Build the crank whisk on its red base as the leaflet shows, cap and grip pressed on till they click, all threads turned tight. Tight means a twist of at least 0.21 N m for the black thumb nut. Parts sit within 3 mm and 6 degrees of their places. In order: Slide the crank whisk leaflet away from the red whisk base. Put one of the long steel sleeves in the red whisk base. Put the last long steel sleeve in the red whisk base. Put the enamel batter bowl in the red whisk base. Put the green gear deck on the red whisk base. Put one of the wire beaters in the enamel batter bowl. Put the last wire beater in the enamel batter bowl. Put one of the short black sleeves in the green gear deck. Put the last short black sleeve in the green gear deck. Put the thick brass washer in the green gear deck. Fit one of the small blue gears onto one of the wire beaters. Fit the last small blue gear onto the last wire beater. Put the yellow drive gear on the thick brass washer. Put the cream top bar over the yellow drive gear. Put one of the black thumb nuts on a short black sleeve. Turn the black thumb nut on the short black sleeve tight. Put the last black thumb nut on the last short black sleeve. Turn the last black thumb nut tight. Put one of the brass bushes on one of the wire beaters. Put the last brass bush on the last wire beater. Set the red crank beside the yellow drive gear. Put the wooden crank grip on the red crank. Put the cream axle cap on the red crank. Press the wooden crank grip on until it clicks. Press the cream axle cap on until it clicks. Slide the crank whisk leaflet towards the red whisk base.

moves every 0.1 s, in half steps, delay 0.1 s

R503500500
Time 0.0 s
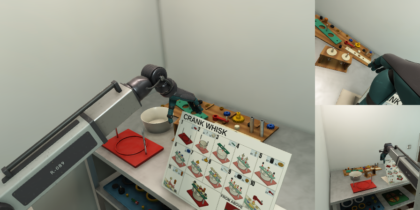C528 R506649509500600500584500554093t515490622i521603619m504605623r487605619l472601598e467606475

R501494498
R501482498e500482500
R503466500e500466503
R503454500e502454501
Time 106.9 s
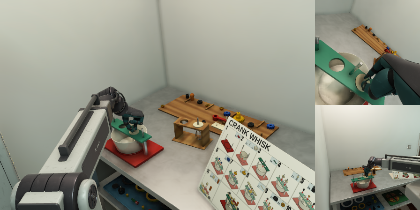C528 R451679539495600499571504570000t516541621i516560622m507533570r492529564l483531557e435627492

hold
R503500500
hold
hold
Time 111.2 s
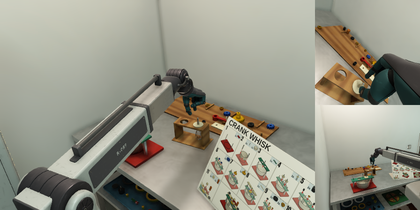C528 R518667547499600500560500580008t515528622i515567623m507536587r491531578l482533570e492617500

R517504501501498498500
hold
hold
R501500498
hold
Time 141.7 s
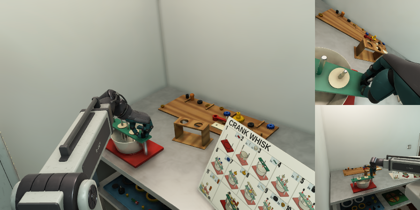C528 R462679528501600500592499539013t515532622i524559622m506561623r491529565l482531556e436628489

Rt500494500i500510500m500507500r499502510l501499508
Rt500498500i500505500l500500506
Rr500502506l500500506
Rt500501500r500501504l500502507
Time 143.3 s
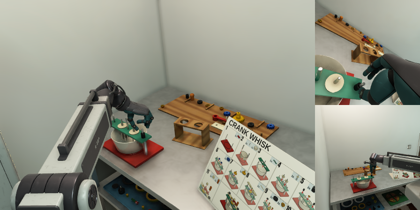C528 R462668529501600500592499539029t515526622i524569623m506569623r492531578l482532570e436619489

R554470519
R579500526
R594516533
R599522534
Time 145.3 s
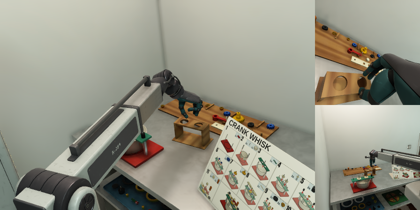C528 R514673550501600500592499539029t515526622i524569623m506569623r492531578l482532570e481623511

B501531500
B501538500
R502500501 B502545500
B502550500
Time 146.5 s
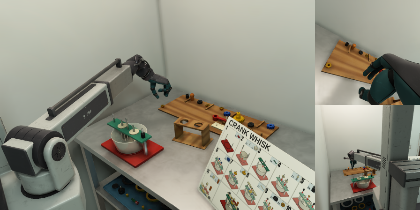C528 R481673606501600500592499539029t515526622i524569623m506569623r492531578l482532570e449623565

B502555500
B502550501
B502545500
B502539500
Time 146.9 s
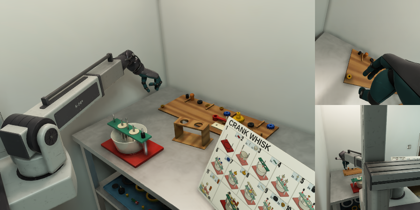C528 R469673626501600500592499539029t515526622i524569623m506569623r492531578l482532570e437623586

B501532500
B501524500
B501516500
B500508500
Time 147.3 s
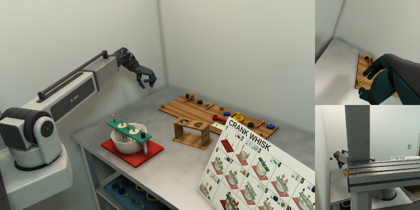C528 R463673637501600500592499539029t515526622i524569623m506569623r492531578l482532570e429623598

hold
hold
hold
hold
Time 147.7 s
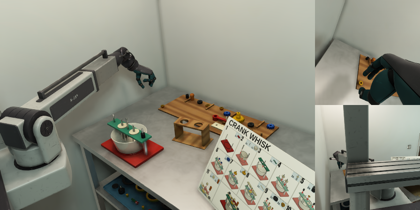C528 R462672637501600500592499539029t515526622i524569623m506569623r492531578l482532570e428623599

R519506508500496500500t500499500i500501500m500501500
R541514513501492498500
R563524521503490497500
R578530528503486497500
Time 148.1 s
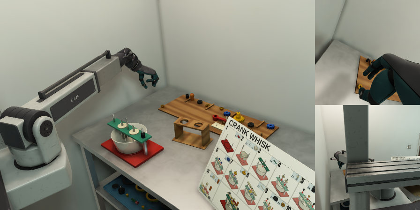C528 R468675640502600501591498542030t515525622i524570623m507570623r492531578l482532570e432624601

R588534531504484495500
R594534533504482495500
R595536532504482495500
R595536532504482495500
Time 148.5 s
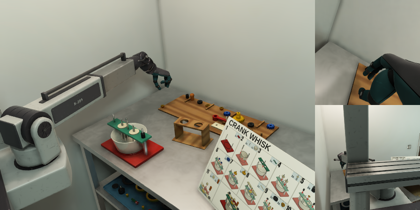C528 R486682647505600503585495553030t515525622i524570623m507570623r492531578l482532570e448631605

R594536533505482494500
R593534532505482494500
R585532529504484495500
R571526524503488497500
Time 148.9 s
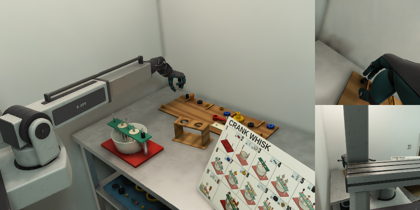C528 R506690654507600506577490563030t515525622i524570623m507570623r492531578l482532570e467639609

R550518518503492497500
R532510508503494497500
R516504503
hold
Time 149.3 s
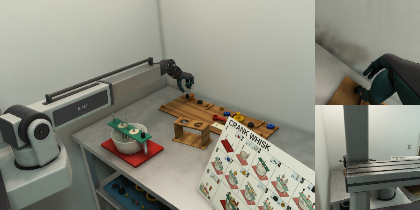C528 R515693658509599508573488568030t515525622i524570623m507570623r492531578l482532570e478643612

hold
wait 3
R498498499
hold
hold
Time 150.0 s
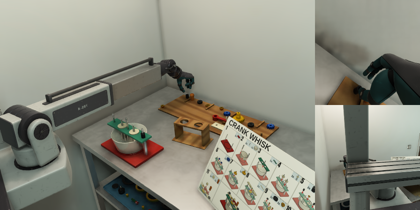C528 R515693658509599508573488568030t515525622i524570623m507570623r492531578l482532570e479643612

R501500498
hold
R503502497
R504512493502500501500
R505524488
R503536490
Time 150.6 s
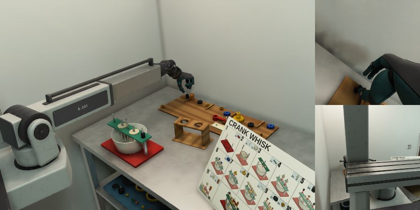C528 R515694657509599508573488568030t515525622i524570623m507570623r492531578l482532570e479644611

R502540494
R503534497
R501518498
R501508498
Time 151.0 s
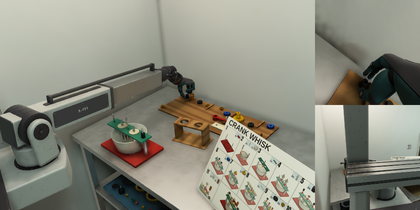C528 R516702656509599508573488568030t515525622i524570623m507570623r492531578l482532570e479651610

R501502498
hold
hold
Rt500504500i500495500m500497500
Rt500505500i500494500m500496500
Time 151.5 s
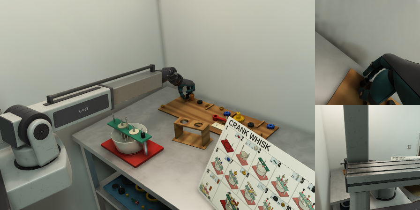C528 R516703656509599508573488568030t515525622i524570623m507570623r492531578l482532570e479652610

Rt500505500i500493500m500496500
Rt500504500i500493499m500496500
Rt500504500i500494499m500496500
Rt500504500i500495499m500496500
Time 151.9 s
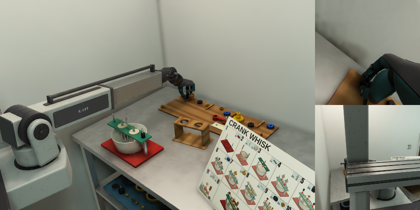C528 R516703656509599508573488568018t515530622i524562623m506565623r492531578l482532570e479652610

Rt500504500m500496500
Rt500504500i500497499m500496500
Rt500499500i500497499m500495500
Rt500501500i499503501m500499500
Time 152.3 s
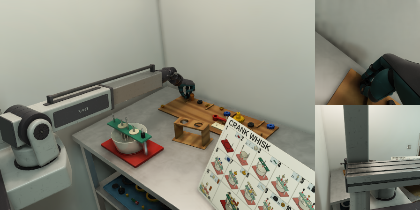C528 R516703656509599508573488568012t515533622i524558622m507562623r492531578l482532570e479652610

Rt501508497i499501500m500498498r500500498l500500499
Rt502515495i499498500m499496498r500499496l501499496
Rt501509497i500498500m499497499l502499496
Rt500508497i499496499m500495498r500499496l502499496
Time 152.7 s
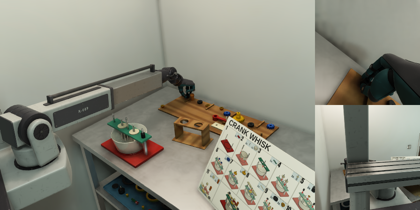C528 R516703656509599508573488568010t516536621i524560622m506562623r492531576l482532568e479652610

Ri499495499m500494498r500499496l502500496
Rt500509497i499494498m500493497r500499496l501499496
Rr500499496l501499496
R497490497t501510497i499495499r500499496l500499496
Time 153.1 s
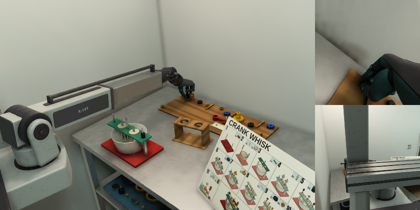C528 R516703656509599508573488568009t515536621i524559622m506561623r492530572l484531563e479652610

R490476497t501511496r500499496
R467466493r500499496l500500498
R436462489m500493498r500499496l500501498
R414462481
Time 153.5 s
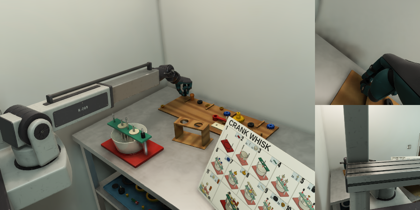C528 R510698655509599509573488568009t515536622i524559622m506561623r492528568l483530559e476648610

R406466472t501512496i499495499r500500496l500501498
R404472465t501513495i499494498m500492496
R405480458t501514495
R409488451r500501498
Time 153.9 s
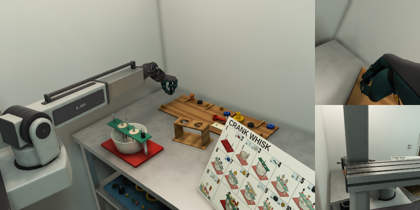C528 R490691649509599509573487567009t515535622i524558622m507560623r492528565l483531556e458642603

R413498442
R418510433
R426518426
R436522427
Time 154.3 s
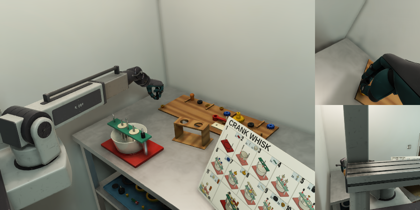C528 R471692636509599509573487567009t515536622i524558622m507560622r492529564l483531556e440641590

R449526432
R462522448
R477516465
R490508481
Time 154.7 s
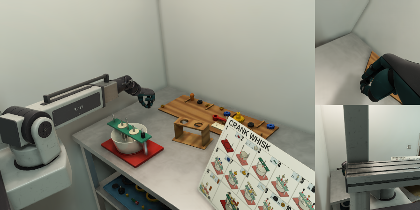C528 R461696623509599509573487568009t515536622i524558622m507560622r492529564l483531556e429645576

hold
R501500498
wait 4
R503500500
hold
hold
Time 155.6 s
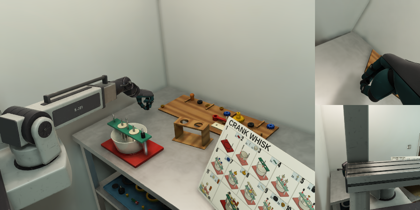C528 R460697622509599508573488568009t515536622i524558622m507560622r492529564l483531556e427646574

R504500498 B500499500
B502491500
B505477500
R505500497 B508462500
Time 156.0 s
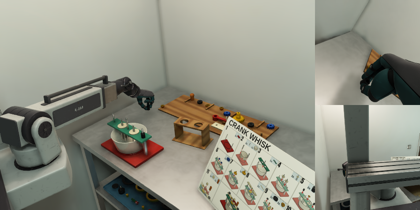C528 R462697620509599508573488568009t515536622i524558622m507560622r492529564l483531556e428646573

B509452500
B510450499
B509456499
B507467500
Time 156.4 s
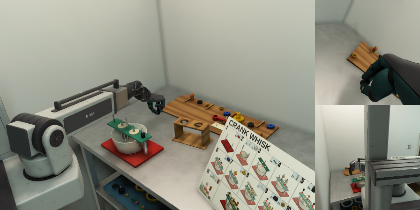C528 R477697605509599509573488567009t515536622i524558622m507560622r492529564l483531556e442646559

B503482500
hold
hold
hold
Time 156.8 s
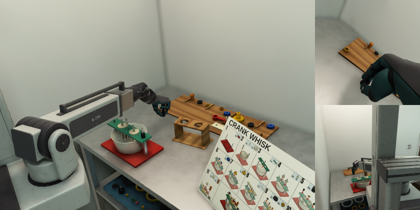C528 R481697600509599509573488567009t515536622i524558622m507560622r492529564l483531556e448646553

hold
hold
hold
hold
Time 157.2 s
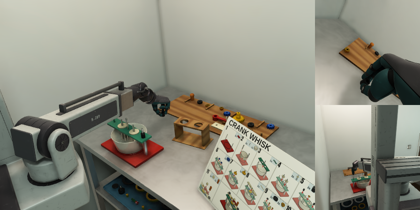C528 R481697601509599508573488567009t515536622i524558622m507560622r492529564l483531556e448646553

R494490492500506500500
R483478486500514500500
R471464479500524500500
R463456475500530500500
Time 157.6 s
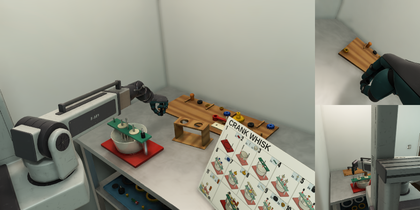C528 R478694599509599508577488562009t515536622i524558622m507560622r492529564l483531556e445644552

R457452470500532500500
R454450470500534500500
R453450469500536500500
R451452468499536502500
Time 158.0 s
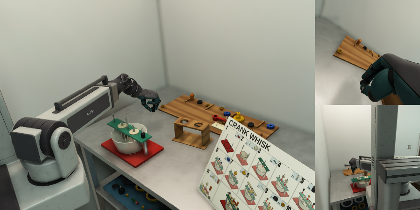C528 R469683593511599506590487542009t515536622i524558622m507560622r492529564l483531556e433636551

R451454465499536502500
R451456465499536502500
R448458465499534502500
R447462464499534502500
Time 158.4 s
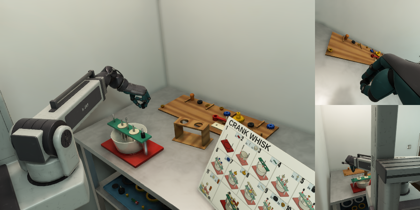C528 R458674585512599503598488517009t515536622i524558622m507560622r492529564l483531556e421627551

R444466464499536502500
R444470464499536502500
R444472462497536500500
R442476460497536500500
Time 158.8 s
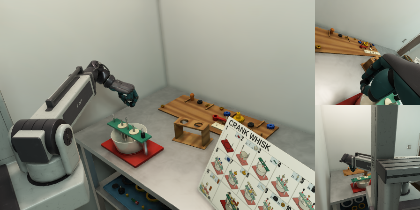C528 R446666577512599500599488491009t515536622i524558622m507560622r492529564l483531556e410621551

R441480462499536502500
R442484460499534502500
R447488464497530503500
R454492470497526503500
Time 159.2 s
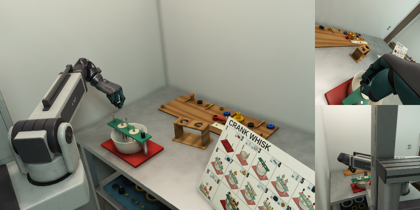C528 R433662568513599497593487466009t515536622i524558622m507560622r492529564l483531556e400618551

R468496479499520502500
R482498488499512502500
R494498492
hold
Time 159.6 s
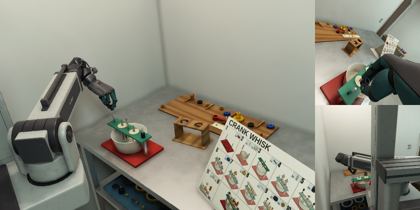C528 R426661564512599495588487455009t515536622i524558622m507560622r492529564l483531556e395617551

R503500500
hold
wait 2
R503502500
R503506503
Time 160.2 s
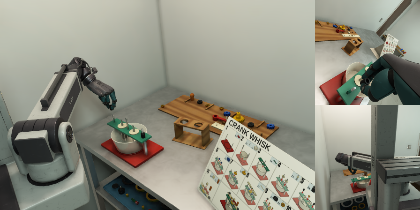C528 R426661564511599495589488455009t515536622i524558622m507560622r492529564l483531556e395617551

R502510504
R502510504
R503510503
R503510503
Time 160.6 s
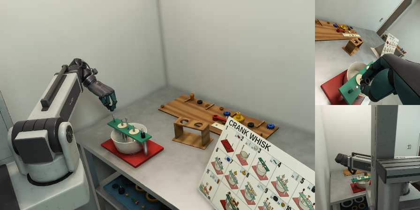C528 R426663565511599495589488455009t515536622i524558622m507560622r492529564l483531556e395618551

R503510503
R503510503
R503512503
R502512504
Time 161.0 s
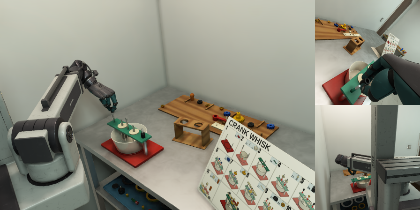C528 R426665566511599495589488455009t515536622i524558622m507560622r492529564l483531556e395620552

R502510501
R503508500
R503508500
R503508500
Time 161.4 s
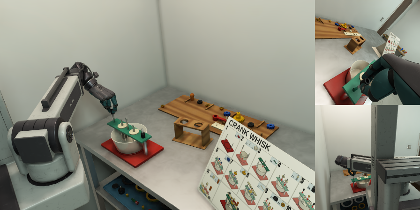C528 R426668566511599495589488455009t515536622i524558622m507560622r492529564l483531556e395622553

R503510500
R503512500
R503510500
R503510500
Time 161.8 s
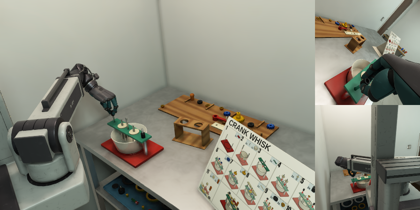C528 R426670566511599495589488455009t515535622i524558622m507560622r492529564l483531556e395623553

R504512498
R504512498
R503510500
R503510500
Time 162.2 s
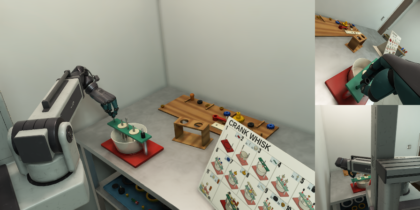C528 R426672566511599495589488455009t515535622i524558622m507560622r492529564l483531556e395625553

R503512500
R503512500
R503510500
R504510498
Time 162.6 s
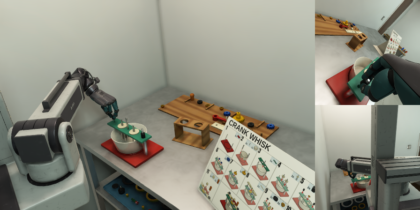C528 R426675566511599495589488455009t515535622i524558622m507560622r492529564l483531556e395627553

R504510498
R503510500
R504510501
R504508501
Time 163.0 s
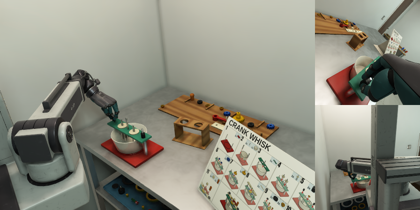C528 R426677566511599495588488455009t515535622i524558622m507560622r492529564l483531556e395629553

R503508500
R503508500
R504508498t501511496i499496499m499493497
R504506498
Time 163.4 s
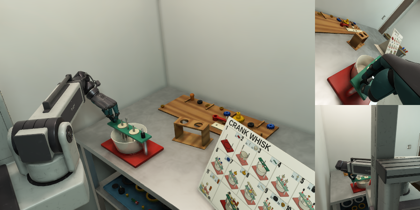C528 R426679566511599495589488455009t515535622i524558622m507560622r492529564l483531556e395631553

R503500500t501510497m499494498
Rt501511496m500493497
Ri499495499
Rm500493497
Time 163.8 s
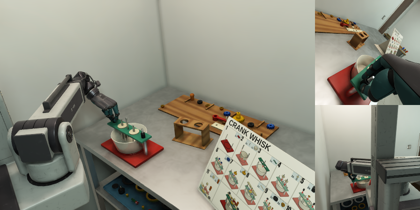C528 R426679566511599495589488455009t515535622i524559622m506560622r492529564l483531556e395631553

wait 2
Ri499496499
Rt501505499i500498500m500497499
Rt500499500i500501500m500501500r500500501
Rr500500501
